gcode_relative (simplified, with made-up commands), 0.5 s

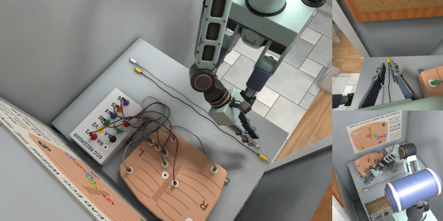R 492 231 99, -4 74 -67, 98 16 13, 17. Base. Camera 800 171 828, -28 -28 -92, -61 79 -5

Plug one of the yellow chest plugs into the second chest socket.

G91 G1 X0.9 Y5.1 Z-47.3 A6.0 B7.9 C-6.9 S17.4
